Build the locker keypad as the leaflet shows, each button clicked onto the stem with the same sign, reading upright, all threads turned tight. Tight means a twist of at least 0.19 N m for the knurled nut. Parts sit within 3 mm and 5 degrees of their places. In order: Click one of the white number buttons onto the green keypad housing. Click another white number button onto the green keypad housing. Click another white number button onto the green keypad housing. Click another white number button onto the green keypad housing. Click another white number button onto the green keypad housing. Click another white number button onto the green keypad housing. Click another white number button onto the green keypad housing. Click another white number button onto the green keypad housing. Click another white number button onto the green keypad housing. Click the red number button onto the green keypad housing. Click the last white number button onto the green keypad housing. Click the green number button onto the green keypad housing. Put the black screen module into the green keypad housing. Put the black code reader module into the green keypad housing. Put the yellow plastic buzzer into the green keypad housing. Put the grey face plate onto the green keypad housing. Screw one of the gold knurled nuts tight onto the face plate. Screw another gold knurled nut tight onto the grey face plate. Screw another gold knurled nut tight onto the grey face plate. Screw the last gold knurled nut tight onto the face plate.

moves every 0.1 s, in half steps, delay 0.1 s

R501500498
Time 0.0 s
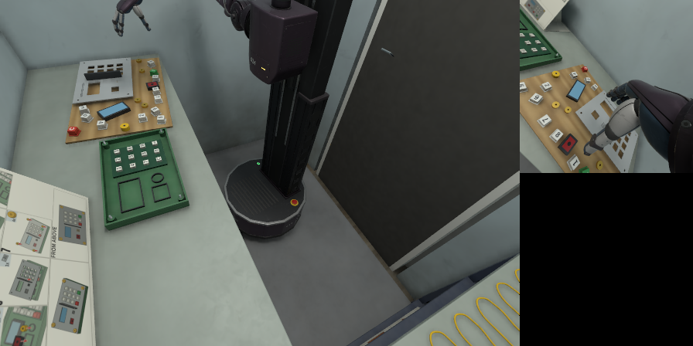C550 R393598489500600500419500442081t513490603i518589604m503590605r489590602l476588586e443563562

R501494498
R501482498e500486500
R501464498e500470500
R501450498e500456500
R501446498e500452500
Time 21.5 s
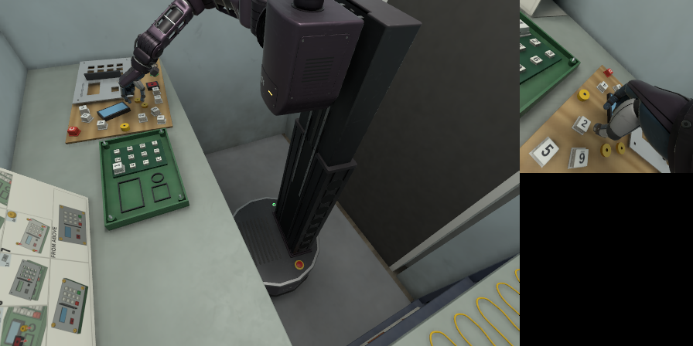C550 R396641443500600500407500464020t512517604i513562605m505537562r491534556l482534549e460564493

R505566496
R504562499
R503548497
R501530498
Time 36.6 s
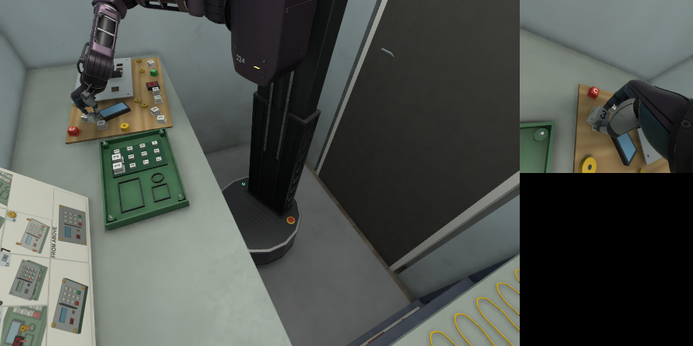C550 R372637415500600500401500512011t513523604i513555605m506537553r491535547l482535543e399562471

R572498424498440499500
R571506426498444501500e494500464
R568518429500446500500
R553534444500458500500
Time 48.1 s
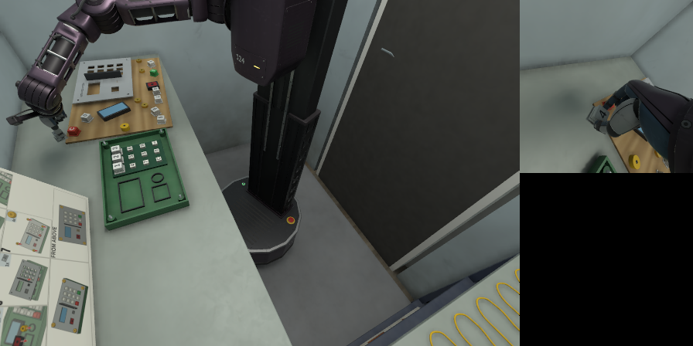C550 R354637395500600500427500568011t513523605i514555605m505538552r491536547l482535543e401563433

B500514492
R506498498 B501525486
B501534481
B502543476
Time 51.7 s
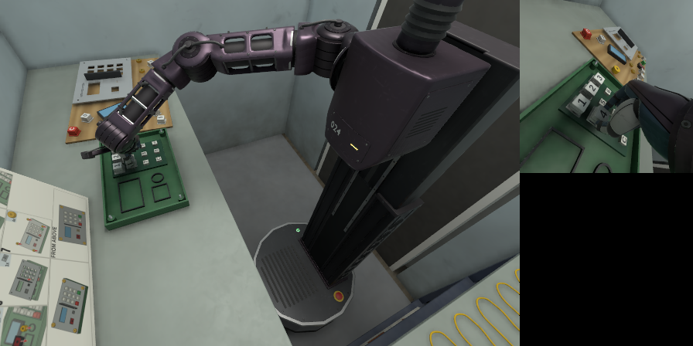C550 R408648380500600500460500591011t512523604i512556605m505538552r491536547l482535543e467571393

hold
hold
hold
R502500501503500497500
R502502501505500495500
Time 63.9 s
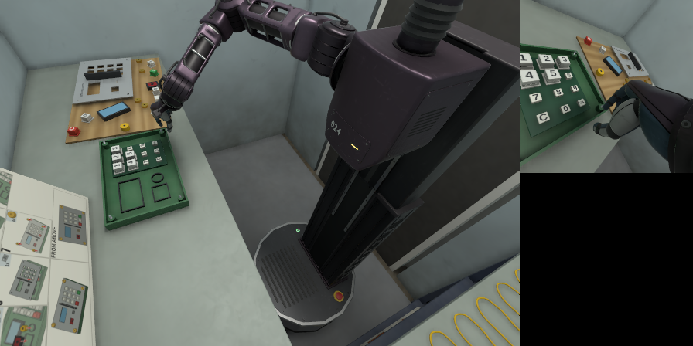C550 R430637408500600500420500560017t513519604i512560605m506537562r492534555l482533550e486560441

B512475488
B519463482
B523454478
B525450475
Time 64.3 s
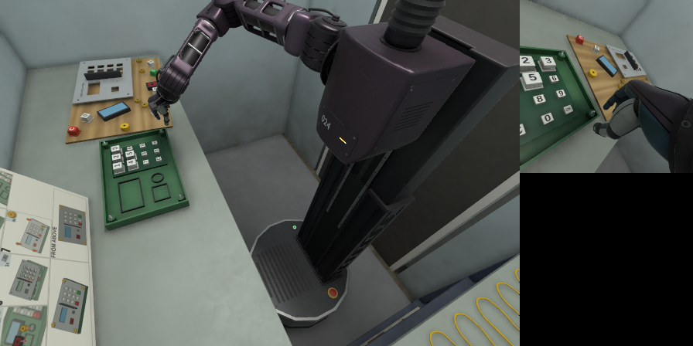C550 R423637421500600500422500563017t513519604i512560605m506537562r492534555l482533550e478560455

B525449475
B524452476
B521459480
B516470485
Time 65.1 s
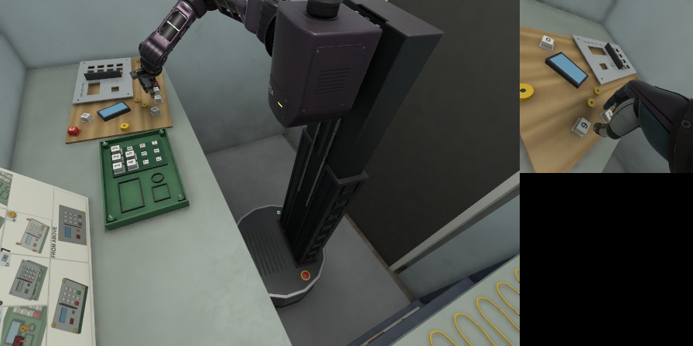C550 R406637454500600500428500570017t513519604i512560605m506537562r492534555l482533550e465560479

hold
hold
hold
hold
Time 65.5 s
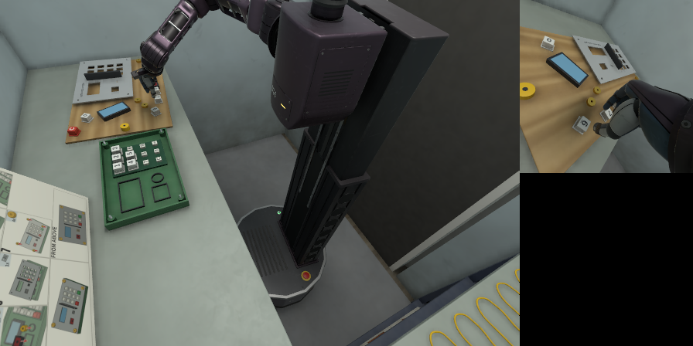C550 R406637454500600499428501570017t513519604i512560605m506537562r492534555l482533550e465560479

hold
R501518498t500496500i500503500
R499538498
R499560498t500497500e486528485
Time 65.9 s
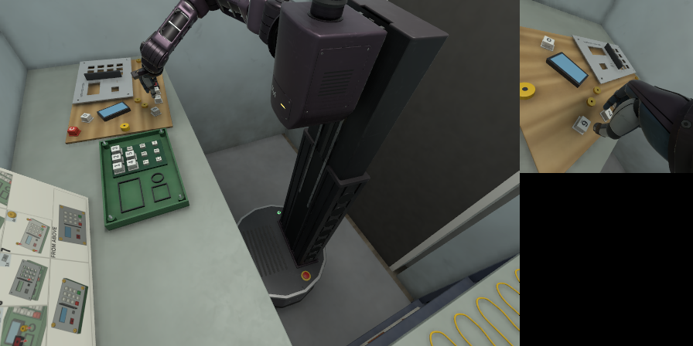C550 R406639454500600500428500570019t513517604i513561605m506537562r492534555l482533550e464561478

R501566496
R503562497
R501550498501498502500e490532486
R502532499
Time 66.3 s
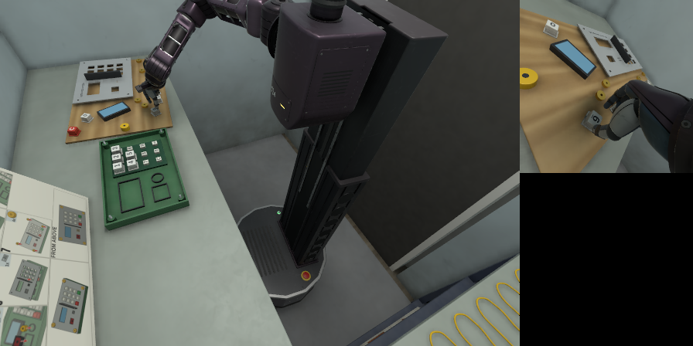C550 R406650454500600500428501570022t513516604i512563605m506537562r492534555l482533550e462565476

R502520499
hold
hold
hold
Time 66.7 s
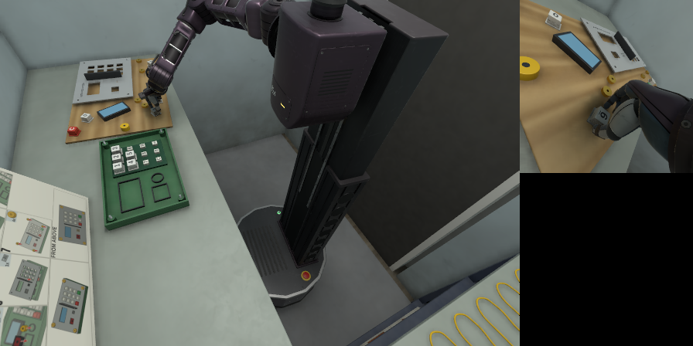C550 R406655454500600500428500569022t513516604i512563605m506537562r492534555l482533550e461569474

Rt500505500i500494500
hold
Rt500505500i500494500
Rt500504500i500494500
Rt500504500i500494500
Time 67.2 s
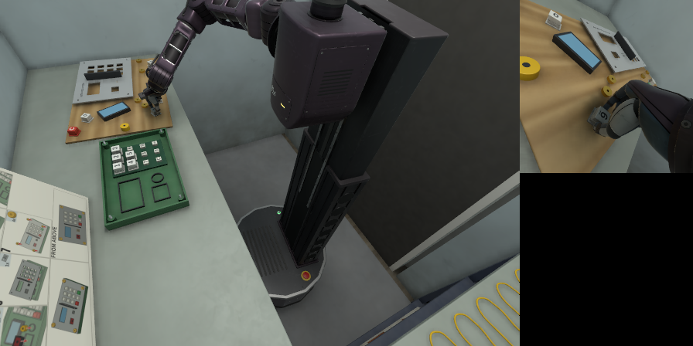C550 R406655454500600500428500569014t513520604i513557606m506537562r492534555l482533550e461568474

Rt500499500i500498500
Rt500506499i501493498l500500499
Rt501512497i502488496m500500497r500500497l500500498
R502494499t501516496i502486495l501500498
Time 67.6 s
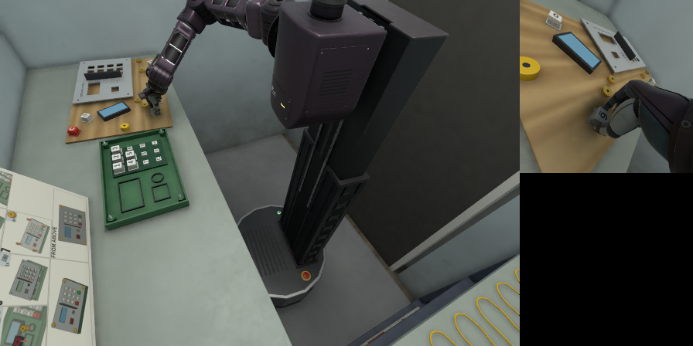C550 R406655454500600500428500569013t512520605i513554606m506537562r492534555l482533550e461568474

R502470499l501500498
R501440498500498500500t501517495i502486495m500500497r500500498l501501498
R501414487500486500500t502517495r500500498l500500498
R499408475500470500500m500500497r500500498l500500498
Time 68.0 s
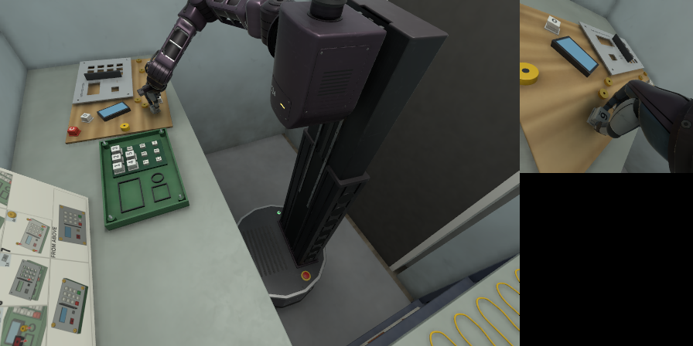C550 R406648454500600500427500568011t512522604i513554605m506537558r492534552l483533547e464565478

R499434465500452500500
R496470457502440499500t501515496m500500498r500500498l500500498
R495494454502436499500
R495500452500434500500m500500498r499500498l500501498
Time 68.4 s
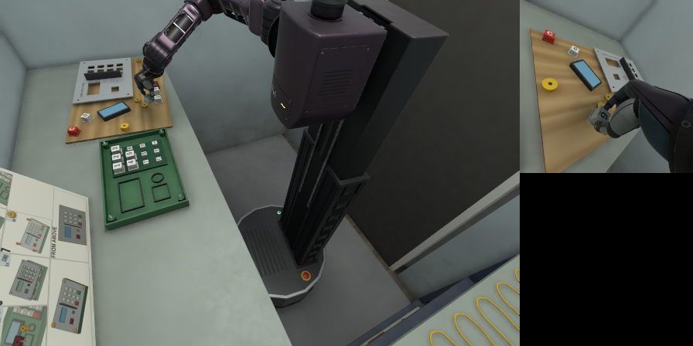C550 R405637448500600500411500546011t513522604i513554605m506537556r492534550l482533545e468563481

R497500453498436501500e506492507
R498498455498436501500
R498498455500434500500m500501499r500501499l500501499
R498498455500436500500
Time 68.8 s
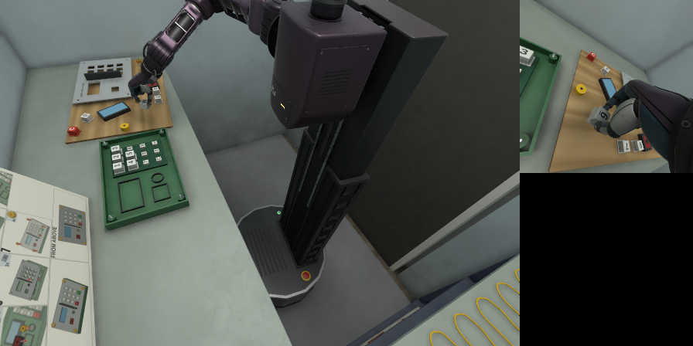C550 R404637438500600500400500499011t513522604i513554605m506537554r491534548l482534543e469562482

R497500453500436500500
R495500454500434500500e487500489
R495500452500434500500t502516496r500501500e481502484
R497498453500434500500e479500483
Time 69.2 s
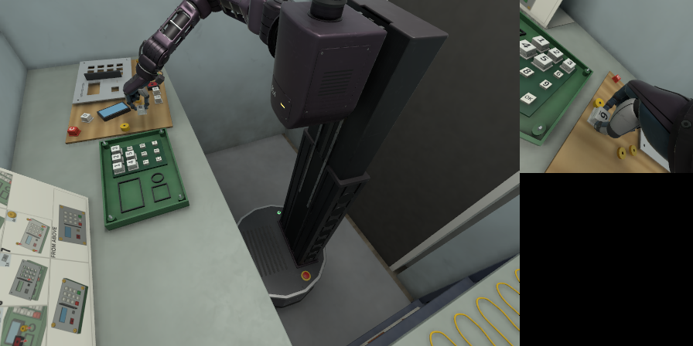C550 R403637430500600500410500457012t513522604i513554605m506538553r492535547l482535543e466561480

R497498453500434500500e478506479
R495498454500436500500
R497500451498434501500
R499498451498434501500
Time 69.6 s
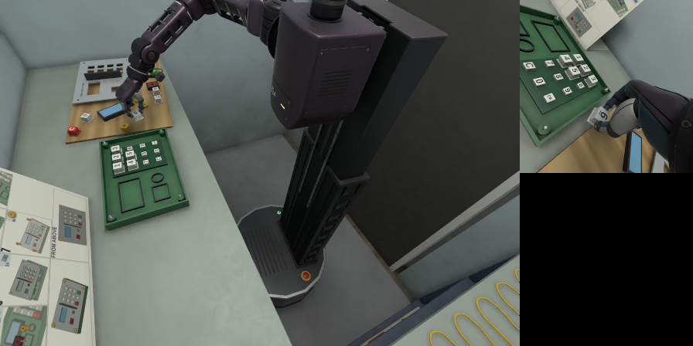C550 R402637421500600501436501423011t513522604i513554605m506538553r492535547l482535543e461563475

R499498452500434500500
R499498452500434500500
R497500453500434500500
R497500453500434500500
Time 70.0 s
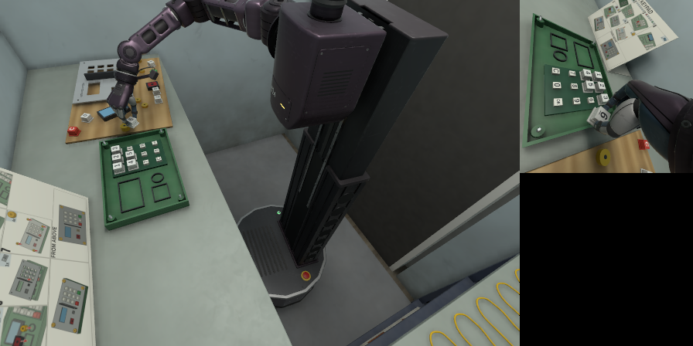C550 R401637413500600500470500405011t513522604i513554605m506538553r492535547l482535543e456567469

R497500453500434500500
R498500455500436500500e459514426
R498508455500436500500
R498520457501440502500
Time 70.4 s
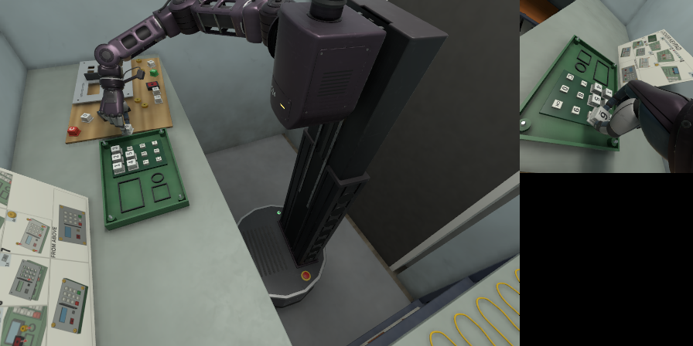C550 R400637403501600500518500402011t513522604i513554605m506538553r492535547l482535543e446572453

R500542471501462502500
R501554487501484502500
R502548499
R504528501
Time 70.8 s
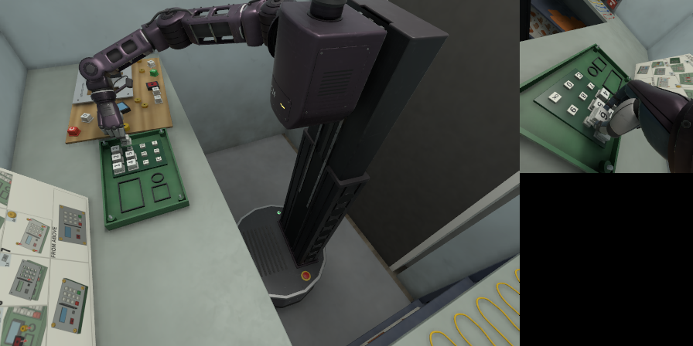C550 R400646398500600500540500409011t513522604i513554605m506538553r492535547l482535543e444579443

R502510499
hold
R501500498
hold
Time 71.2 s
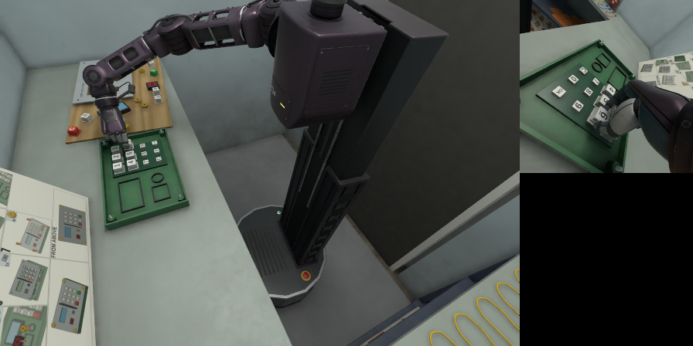C550 R400648399500600500540500408011t513522604i513554605m506538553r492535547l482535543e444579442

hold
hold
R504500499501498498500
R506502498501496496500
R505504496
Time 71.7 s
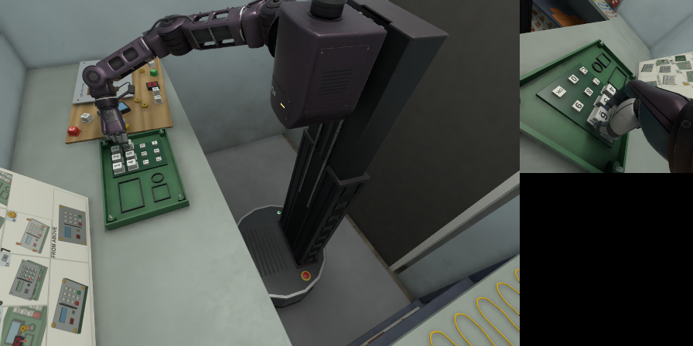C550 R400649398501600500541500409011t513522604i513554605m506538553r492535547l482535543e444580441

R501506498
R502510499
R502512499
R504514499
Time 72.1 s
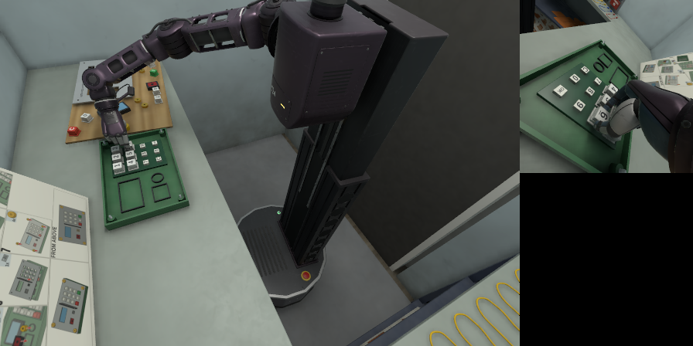C550 R400650398502600500542499409011t513522604i513554605m506538553r492535547l482535543e444581439

R504512499
R504512499
R502512499
hold
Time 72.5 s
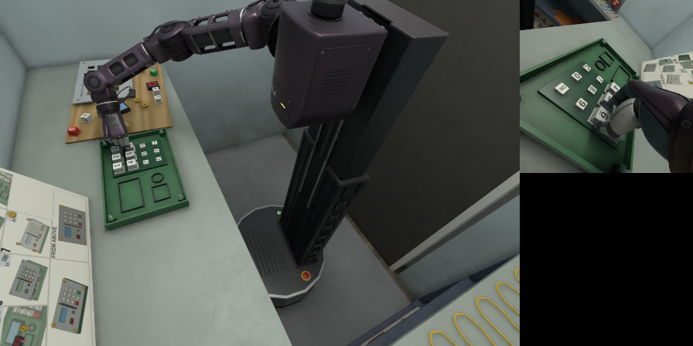C550 R400652398502600500542499409011t513522604i513554605m506538553r492535547l482535543e444583438

hold
hold
R502504499t500508498i501493498
R502500499t500499500i500499500
R502498499t500498500i500502500
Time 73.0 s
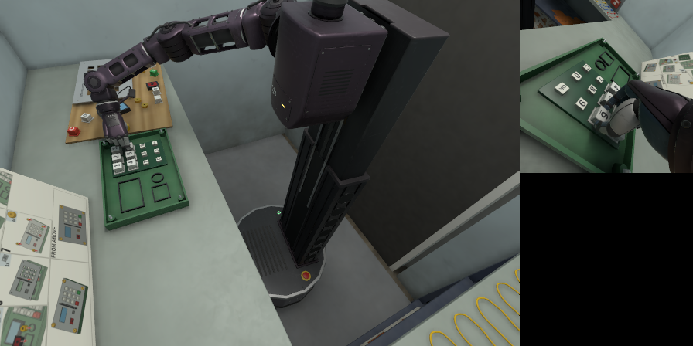C550 R400652399502600500542499409012t513522604i513555605m506538553r492535547l482535543e444583438

R502490499t500496500i500503500
R502466499i500503500
R502438501500504500500t500499500e500456537
R503426518501522502500i500502500m500499503r500499502l500499502
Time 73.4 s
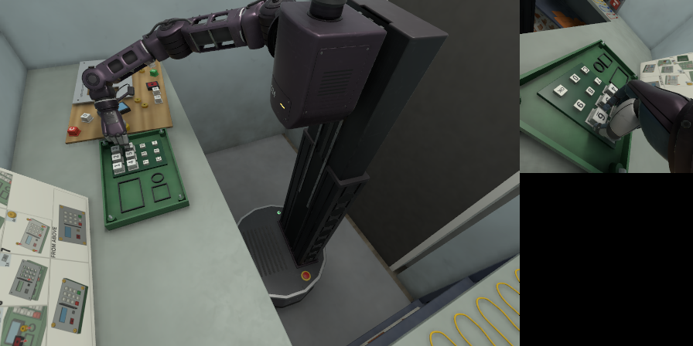C550 R400648399502600500542499409017t513518604i512558605m506538553r492535547l482535543e444581440

R506430536500542500500m500499506r500499503l500498505
R507454548500556500500m499498506l500499504
R506478550498562501500m499500505r500499505
R504496551500564500500m500500502l501500501
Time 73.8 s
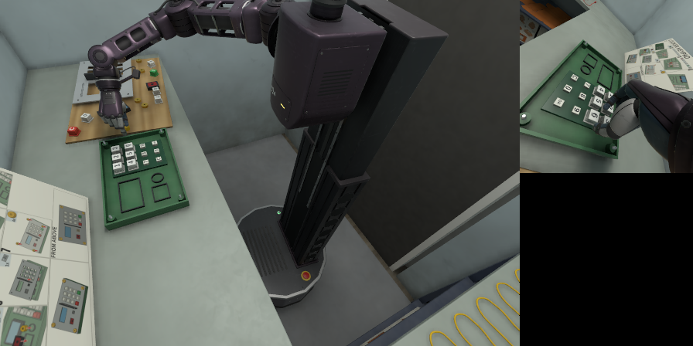C550 R400637406501600500515500401017t513519604i512560605m505536559r492534550l482533547e447572455

R504498551500564500500m500500502r500500504l500500501e544478569
R504498553500564500500m500500502r500500502l500500501e542474561
R504498553498564501500l500500501
R504500553500566500500r500500501l500500501
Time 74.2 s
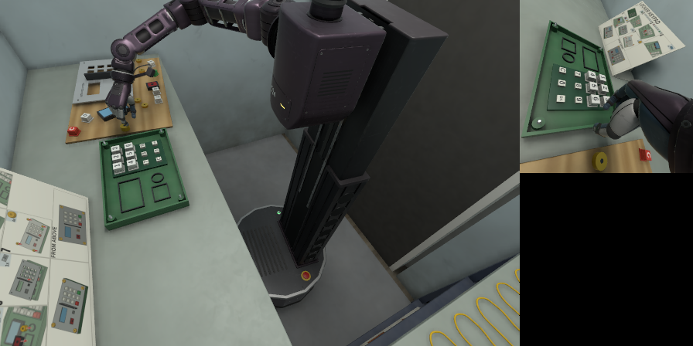C550 R401637417501600499467500406017t513519604i513560605m505536562r492534555l482533548e458567471

R504500553500566500500l501499502
R504498551500564500500l500500501
R504498551500564500500
R504498551500566500500l500500501
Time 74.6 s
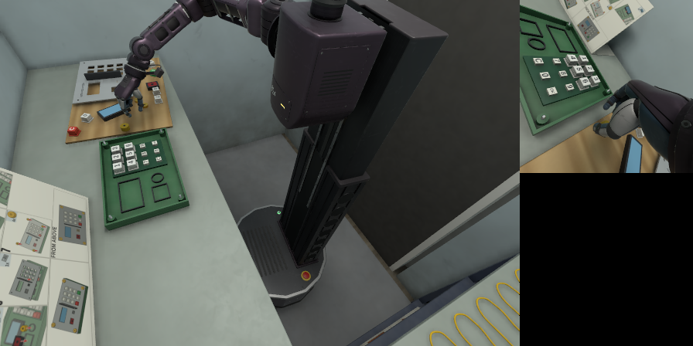C550 R401637428501600499430500429017t513519604i513560605m505536562r492534556l482533549e465563479

R504500553500566500500
R504500553500564500500
R504498553502566499500
R502498551502566501500
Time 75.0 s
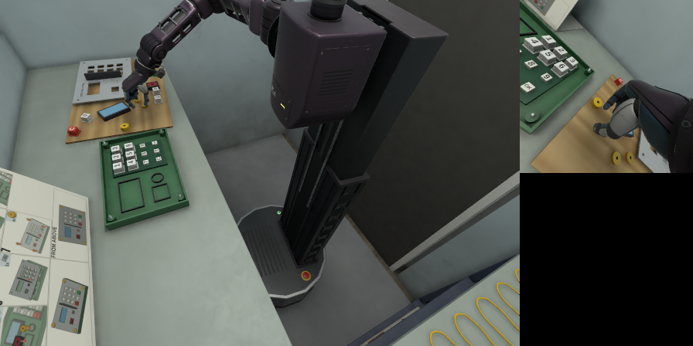C550 R402637438501600499407500464017t513519604i513560605m505536562r492534556l482533550e471563483

R502498551502566501500
R502500553500566500500
R502500551500566500500
R502500553500566500500
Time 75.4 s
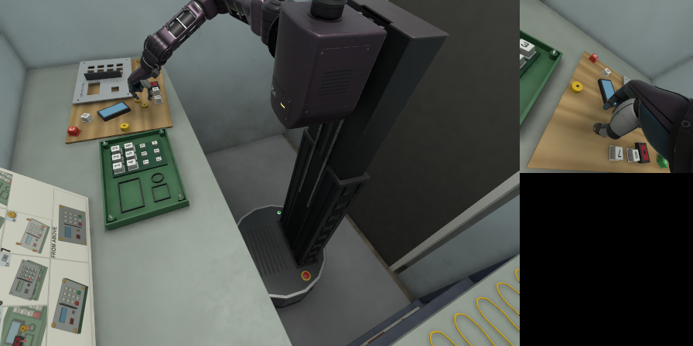C550 R402637449500600499400500508017t513519604i513560605m505536562r492534556l482533550e474564485

R504500551502566499500
R504498553502566499500e490498494
R502498551502564499500e488494493
R502498551500564500500
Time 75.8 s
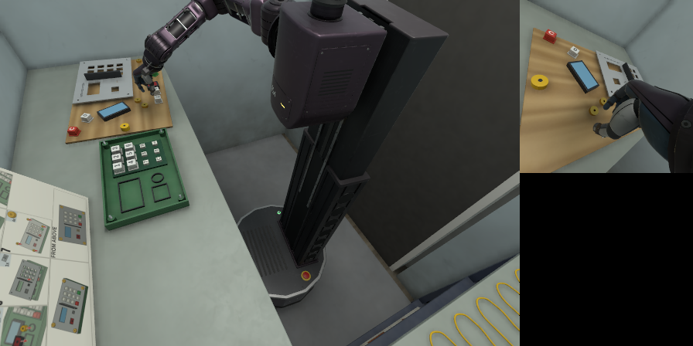C550 R403637459500600499413500549017t513519604i513560605m505536562r492534556l482533550e473563484

R502500551500564500500
R502500551502566499500
R504500551502564499500
R503498541502552499500
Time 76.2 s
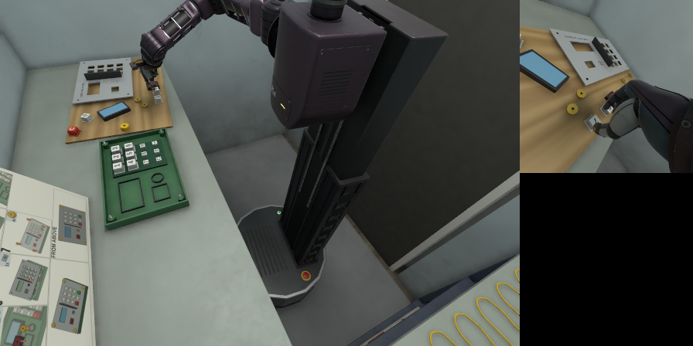C550 R403637468500600499438500578017t513519604i513560605m505536562r492534556l482533550e471564483

R502498531500540500500
R503498518502524499500
R503498510502514499500
hold
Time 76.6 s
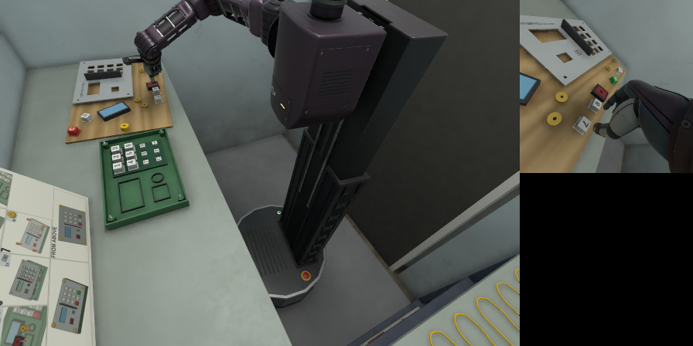C550 R403637474500600500459500591017t513519604i513560605m505536562r492534556l482533550e468564481

R500500500500502500500
hold
hold
hold
R503516497t500497500i500503500
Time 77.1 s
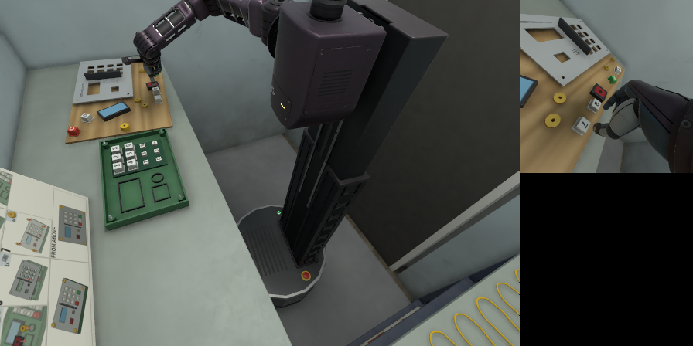C550 R403637475500600500460500592017t513519604i513560605m505536562r492534556l482533550e468564481

R503536497
R503558495
R501566496e477516477
R501562496e477518477
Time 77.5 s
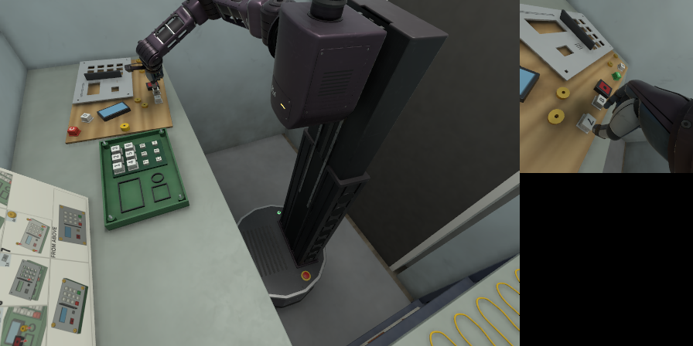C550 R403647474500600500460500592021t513516604i513563605m505537562r492534556l482533550e465567478

R501548498
R501532498
R502518499
hold
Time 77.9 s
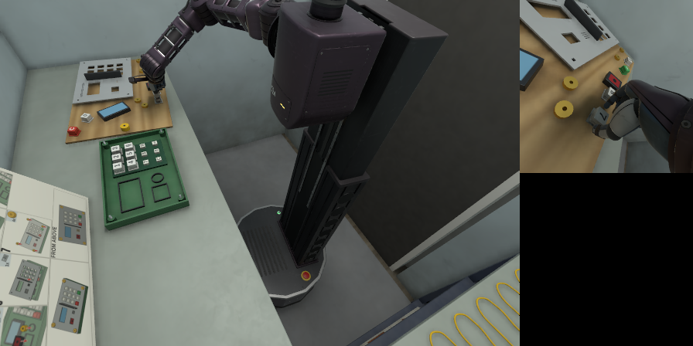C550 R403655474500600500460500592021t513516604i513563605m505537562r492534556l482533550e462570475

hold
hold
Rt500506500i500495500
hold
Ri500495500
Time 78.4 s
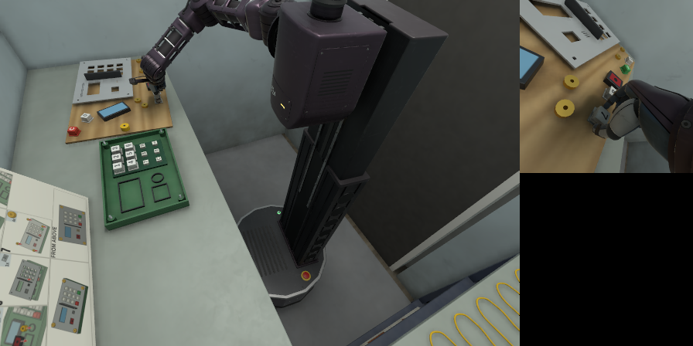C550 R403655474500600500460500592016t513520604i513560605m505537562r492534556l482533550e462570475

Rt500504500i500495500
Rt500504500i500495500
Rt500499500i500499500
Rt501505499i501494499r500500499l500500499
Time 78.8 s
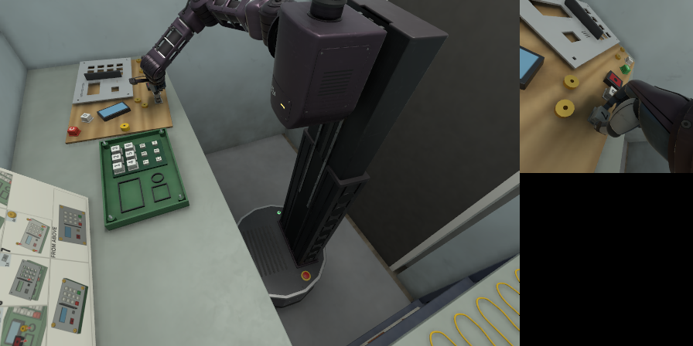C550 R403655474500600500460500592012t513522605i513557606m505537562r492534556l482533550e462570475

Rt501511497i502489497m500500498r500500497l501500498
R502494499t501516495i502485495m500500497
R502470499l501500498
R503440495t501516496i502485496m500500497r500500498l501500498
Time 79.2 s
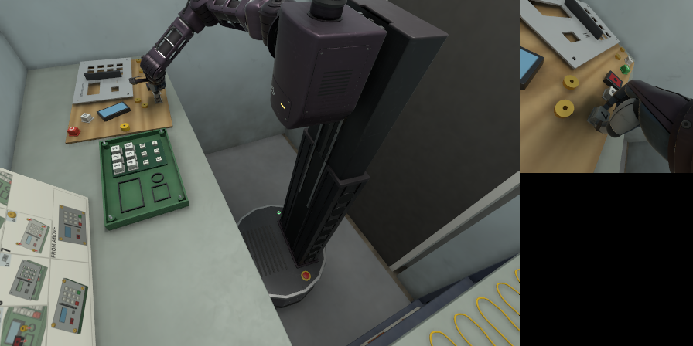C550 R403654474500600500460500592010t513523604i513555605m505537560r492534553l482533548e462570475

R503414482500486500500t501515496r500500498
R505408467500470500500m500500497r500500498l500500498
R510436454500452500500i502485495r500500498l500500498
R511470443500442500500
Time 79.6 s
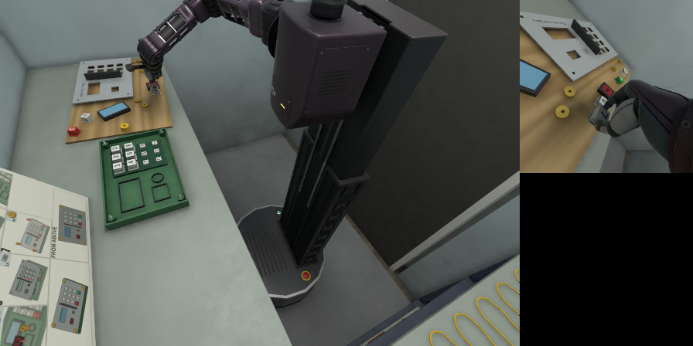C550 R404638469500600500445500584010t512523604i514556606m505537556r492534551l483533546e469564482

R511494437500438500500t502515496m500500498r500500498l500500498
R511500435500436500500
R511500435500436500500
R511500437498436501500m500501498r500501499l500501499
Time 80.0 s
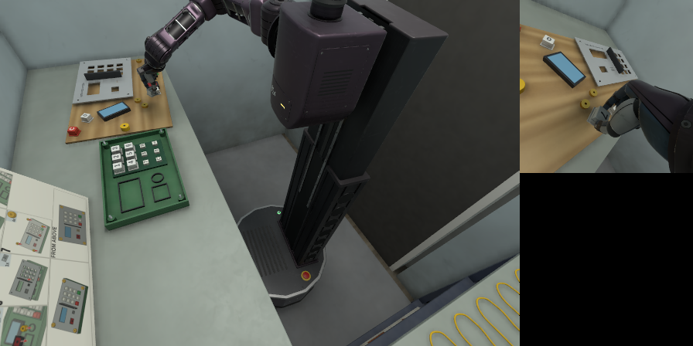C550 R406637457500600501416500554010t513523604i514555605m505537554r492534549l482533544e473564484

R511498435498436501500
R511498435498436501500
R511498435500436500500e501494502
R511500435500436500500r499501499l500501499e498492501
